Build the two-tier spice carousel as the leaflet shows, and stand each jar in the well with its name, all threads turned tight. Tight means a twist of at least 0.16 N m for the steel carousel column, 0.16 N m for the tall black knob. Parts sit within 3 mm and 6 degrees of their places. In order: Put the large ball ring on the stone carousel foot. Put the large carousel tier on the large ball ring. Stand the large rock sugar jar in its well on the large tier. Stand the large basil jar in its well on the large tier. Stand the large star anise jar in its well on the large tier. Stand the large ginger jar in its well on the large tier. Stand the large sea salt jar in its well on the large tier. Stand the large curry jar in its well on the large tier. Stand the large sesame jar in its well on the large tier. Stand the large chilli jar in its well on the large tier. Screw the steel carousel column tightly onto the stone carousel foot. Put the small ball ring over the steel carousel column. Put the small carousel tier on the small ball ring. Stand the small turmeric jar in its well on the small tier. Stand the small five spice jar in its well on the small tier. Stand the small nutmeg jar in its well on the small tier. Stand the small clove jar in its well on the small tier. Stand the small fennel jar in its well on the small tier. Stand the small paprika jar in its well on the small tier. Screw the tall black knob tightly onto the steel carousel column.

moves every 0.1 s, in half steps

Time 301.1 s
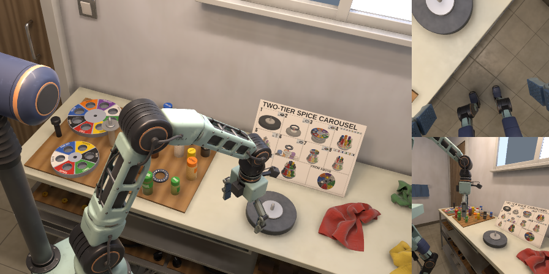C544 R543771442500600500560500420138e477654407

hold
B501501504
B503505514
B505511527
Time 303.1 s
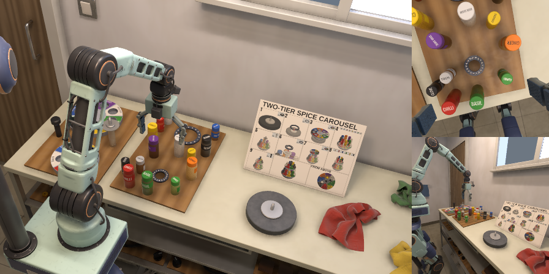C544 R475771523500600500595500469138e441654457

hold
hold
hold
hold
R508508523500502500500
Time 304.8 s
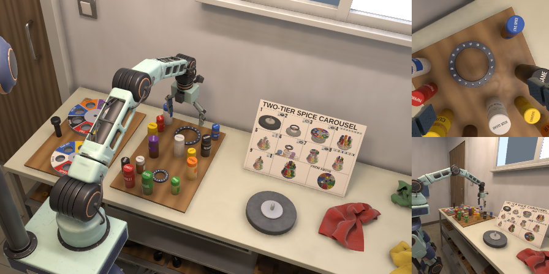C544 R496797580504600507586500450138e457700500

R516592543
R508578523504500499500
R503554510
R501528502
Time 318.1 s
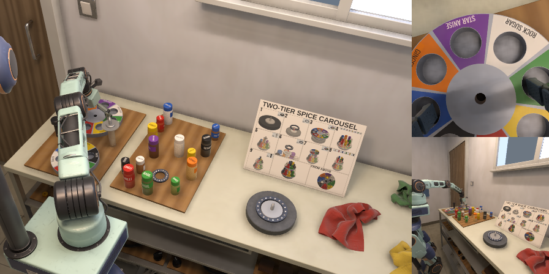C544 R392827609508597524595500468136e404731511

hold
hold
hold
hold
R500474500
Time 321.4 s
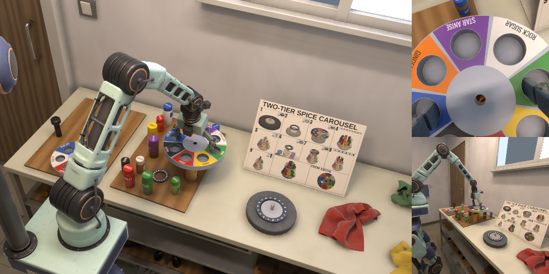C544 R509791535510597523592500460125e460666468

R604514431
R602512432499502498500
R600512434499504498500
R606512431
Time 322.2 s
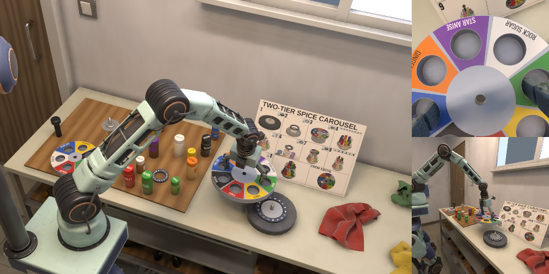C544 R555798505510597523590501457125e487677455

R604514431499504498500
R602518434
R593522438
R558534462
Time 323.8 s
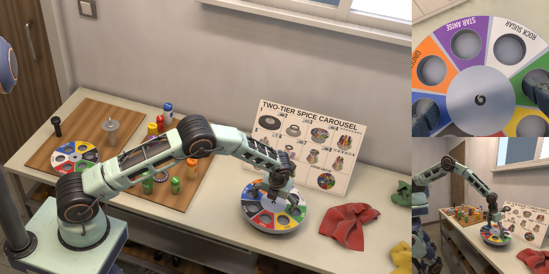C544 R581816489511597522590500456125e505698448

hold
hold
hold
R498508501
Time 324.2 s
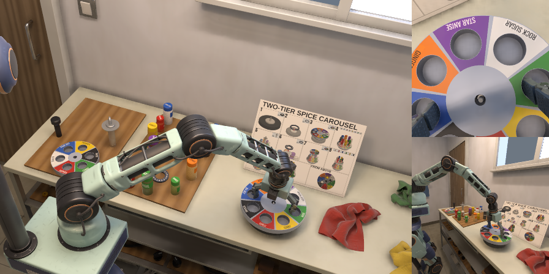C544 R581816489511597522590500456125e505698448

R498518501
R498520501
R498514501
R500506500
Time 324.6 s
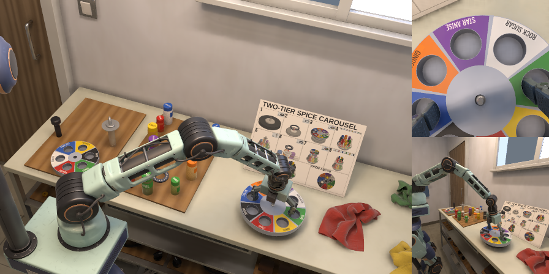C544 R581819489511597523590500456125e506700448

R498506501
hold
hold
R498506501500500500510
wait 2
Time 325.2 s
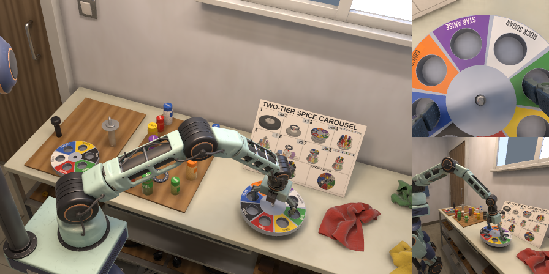C544 R581819489511597523590500456128e506701448

R500502500
R498486501
R495460503
R473448522500502500460
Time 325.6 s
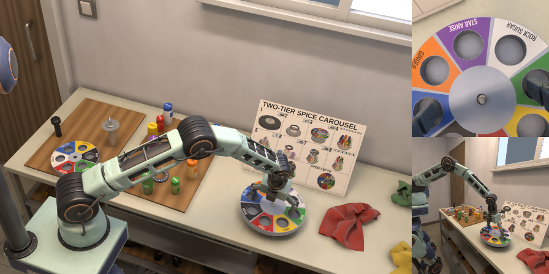C544 R580816489511597523590500456136e505698448

R437460550502504499460
R411476571502506499460
R406482576502508499460
R401482580502508499460
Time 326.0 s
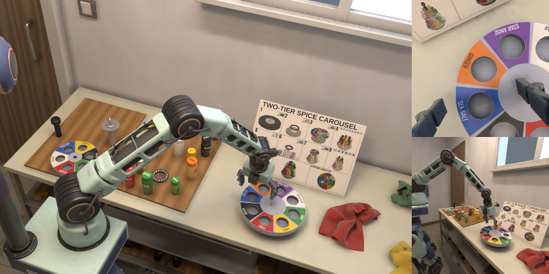C544 R563809503513596524588500452105e494685455

R403482578502508499460
R404482575502506499469
R403482578504506499500
R404482575504506499500
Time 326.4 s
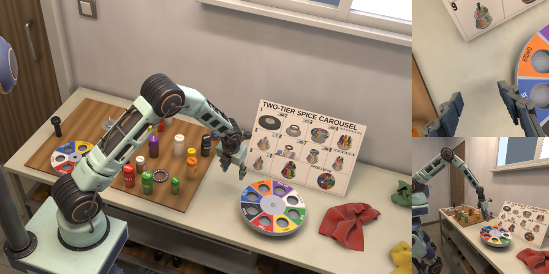C544 R544806518515596525585500447060e480676464

R404482575502506499500
R405482577502506499500
R405482577502508499500
R404482575502508499500
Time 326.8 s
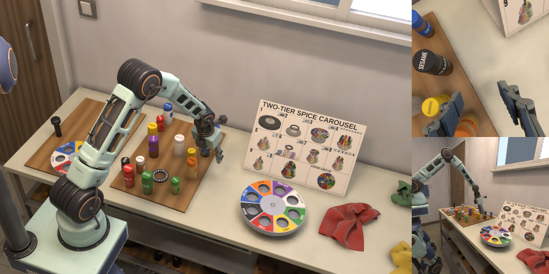C544 R522802534518595526582500443060e464672474

R401484578502506499500
R406482576501506498500
R406482575503506497500e409504539
R416486566504506499500
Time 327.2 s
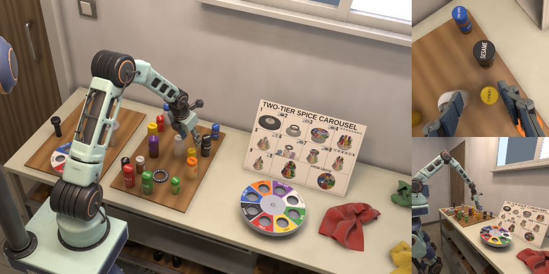C544 R501798551520594526579500439060e445671483

R439490549502506499500
R463492531
R484498510
hold
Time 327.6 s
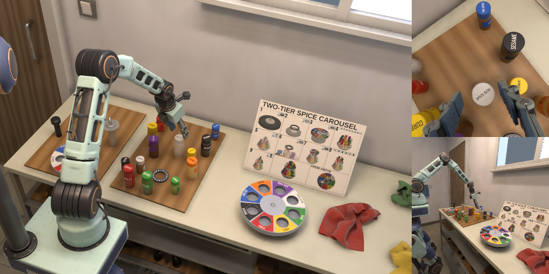C544 R489796560522594527577500436060e436673486

hold
hold
R501520498
R501540496
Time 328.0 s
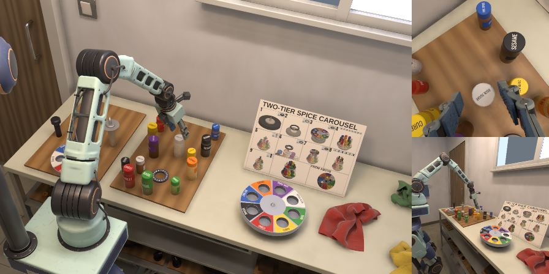C544 R489797560522594527577501436060e437673487

R499546496
R499538498
R500524500
hold
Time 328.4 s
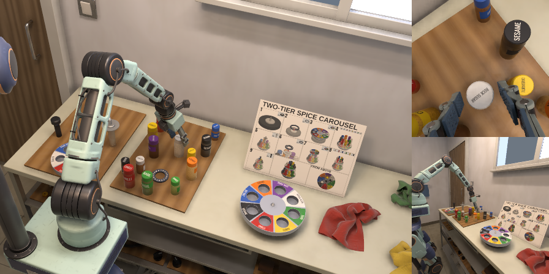C544 R489805559522594527577500436060e439677490

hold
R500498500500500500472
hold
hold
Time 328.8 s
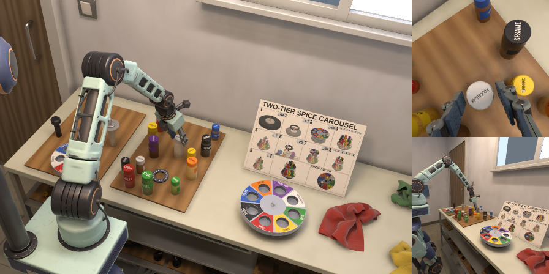C544 R489805560522594527577500436047e439677490

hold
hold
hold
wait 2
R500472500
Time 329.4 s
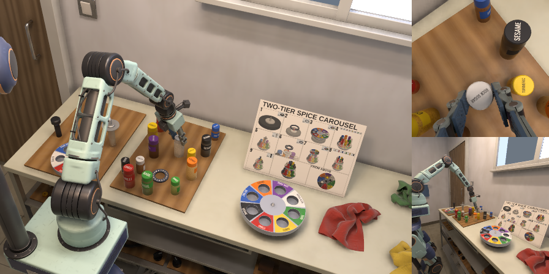C544 R489805560522594527577500436040e439677490

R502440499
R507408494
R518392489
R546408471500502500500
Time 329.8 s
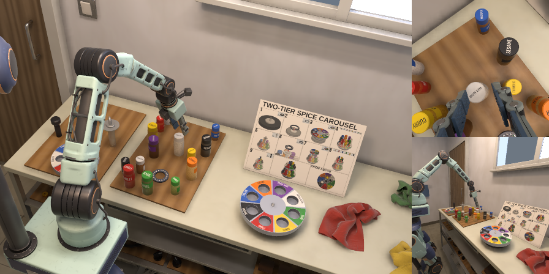C544 R491787558522594527577501436038e437668481

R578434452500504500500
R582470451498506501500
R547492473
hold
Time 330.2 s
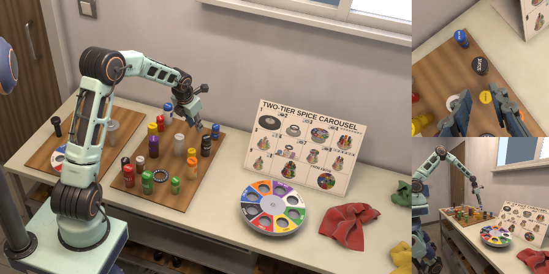C544 R505779550522594526575501434032e442665475

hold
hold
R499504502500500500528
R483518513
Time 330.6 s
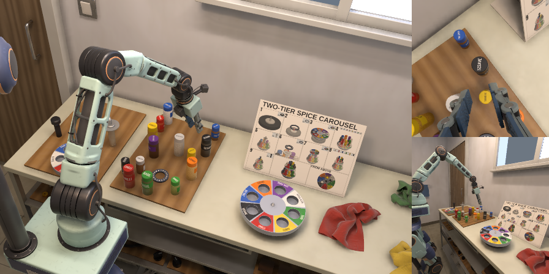C544 R505779550523594526575500434032e442665475

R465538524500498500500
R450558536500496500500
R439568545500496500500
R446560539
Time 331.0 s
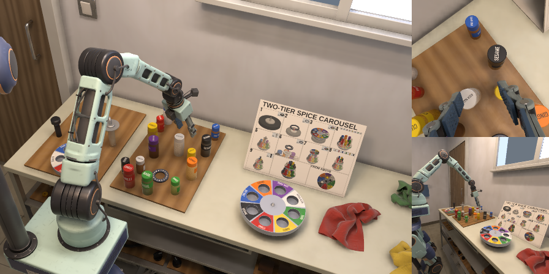C544 R494791558522594526576500435060e439670483

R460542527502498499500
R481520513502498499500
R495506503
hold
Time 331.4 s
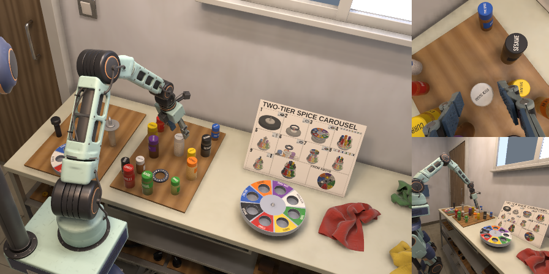C544 R489796561522594527577500436060e437673487

hold
R500520500
R500540500
R502546501
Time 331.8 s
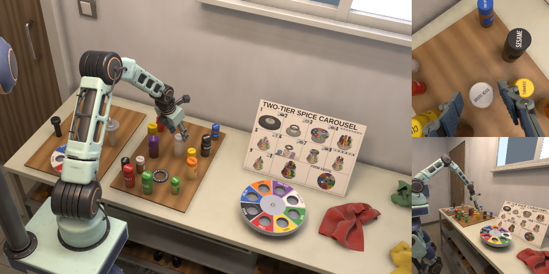C544 R489802561522594527577500436060e438675489

R502538501
R500522500
hold
R499500498
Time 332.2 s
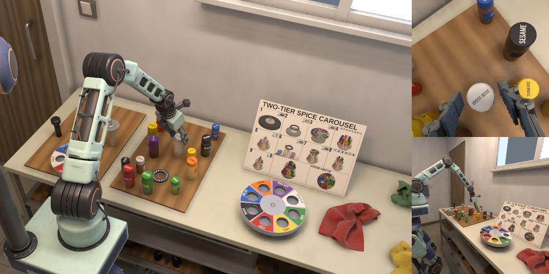C544 R489806562522594527577500436060e439678491

R499500498500500500472
hold
hold
hold
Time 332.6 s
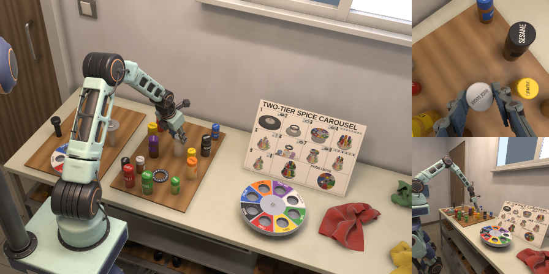C544 R489806561522594527577500436040e439678491

hold
hold
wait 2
R500472500
R502438499
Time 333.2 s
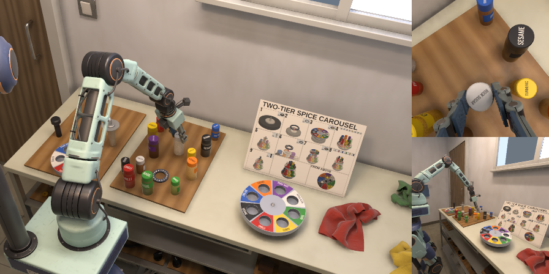C544 R489802561522594527577500436040e439677490

R507404496
R518390489
R548408471500502500500
R578434452500504500500
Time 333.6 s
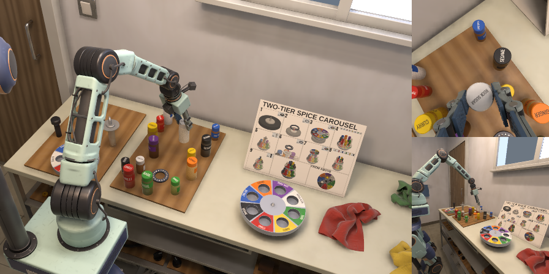C544 R496782557522594527577500436040e438667480

R600470438500506500500
R605496435500508500500
R605508435500508500500
R607510434498506499500
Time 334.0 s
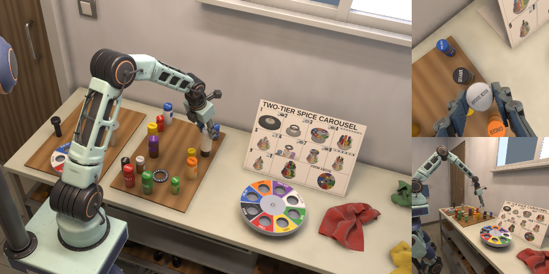C544 R520780543523594525573501432040e449666474

R608510432499506498500
R607510434500506500500
R604510433500506500500
R605508435501508498500
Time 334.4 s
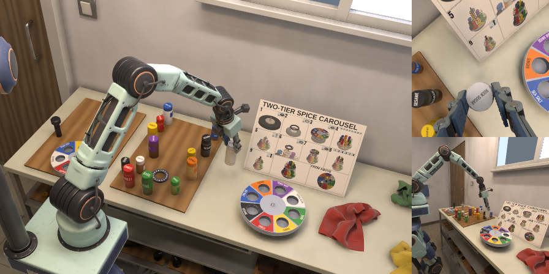C544 R543783528524594524570500428040e463669470

R606508433501508498500e557526487
R607508434499506498500
R605510435499506498500
R605510435499508498500
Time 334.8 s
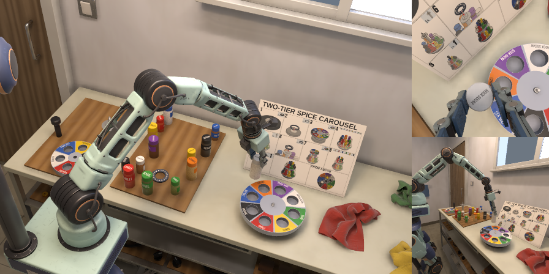C544 R567785514526594523566500425040e477676467

R608508432499508498500
R607508434500506500500
R603510436502506499500
R599512437501506498500
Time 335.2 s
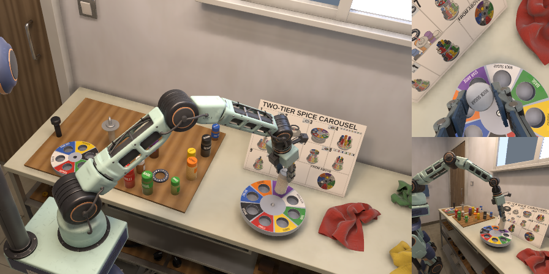C544 R590787500526594522562501422040e492688461

R575516453
R545518474499504498500
R520512489
R505504497
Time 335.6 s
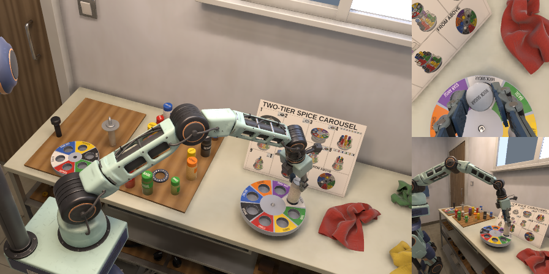C544 R599791495527594521561500421040e500697458

hold
hold
R501512502
R503526503
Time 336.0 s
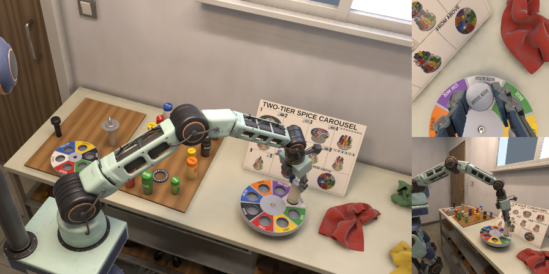C544 R599792495527594521561500420040e500697458

R503532503
R501528502
R500516500
hold
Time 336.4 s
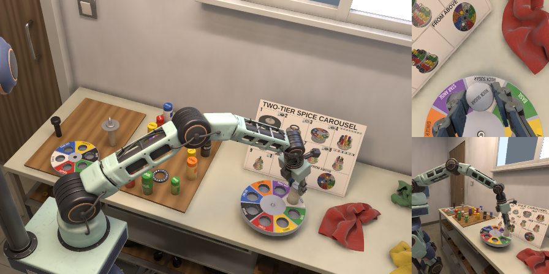C544 R600797495527594521561500420040e501700459

hold
R500504500500500500513
hold
hold
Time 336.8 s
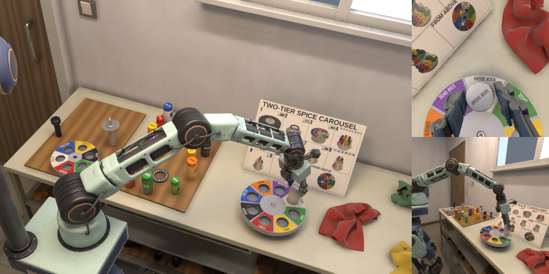C544 R600798495527594521561500420048e501700459

hold
R498494501
R498472501
R492446500500498500507
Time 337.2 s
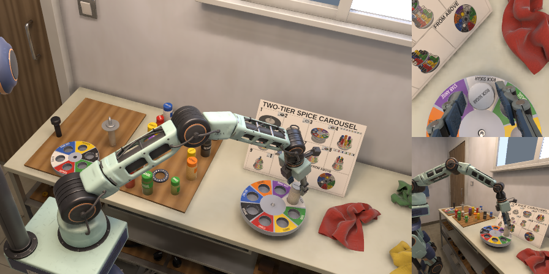C544 R599794495527594521561500421053e501699459

R459434503
R423442508498498501500
R398470513497498503500
R383498512497496505500
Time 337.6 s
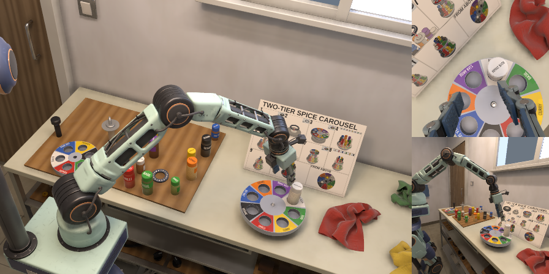C544 R585784497527594521562500421060e489682459

R377512512
R377512514497496503500
R376512514
R377514514497496505500
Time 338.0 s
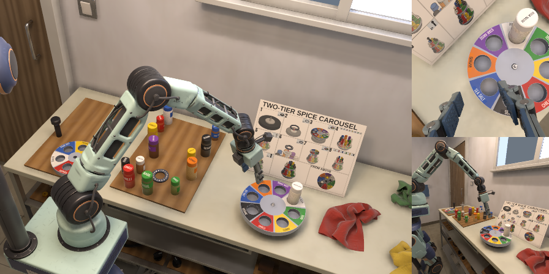C544 R554787500525595520564499423060e474669459

R379512511497496505500
R377512514497496505500
R377514514497496505500
R377514514497498505500
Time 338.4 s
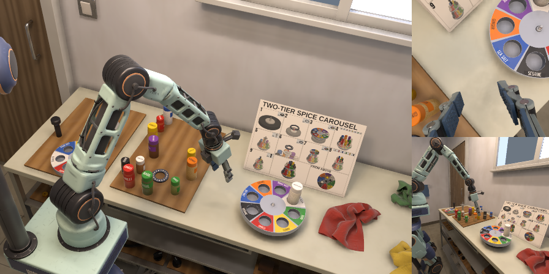C544 R531789502523595520566499425060e460661458

R377512514497498505500
R376512514497496505500
R381512513497496505500
R379512513497496505500
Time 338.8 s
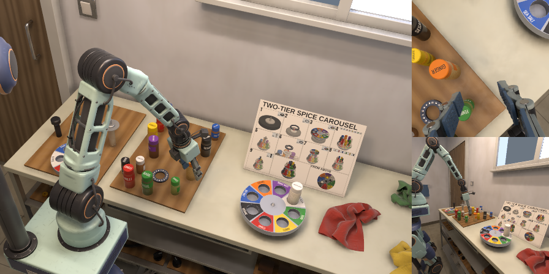C544 R500792505520596518568500427060e446656457

R377512514
R377512514499496502500
R381512513497496505500e439494504
R385512512497496505500
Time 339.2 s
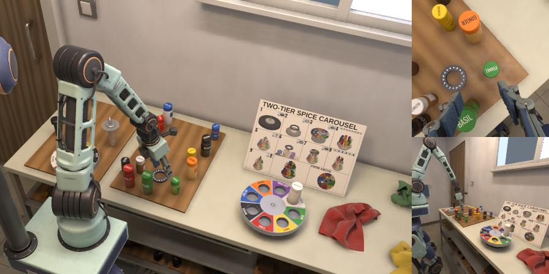C544 R474795507518597517570500428060e433654457

R409510509
R436506507499498502500
R466504505
R490500503
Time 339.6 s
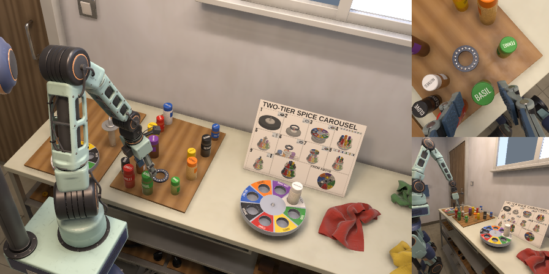C544 R462796508517597516570500429060e425654458

hold
hold
R499520498
R501540496
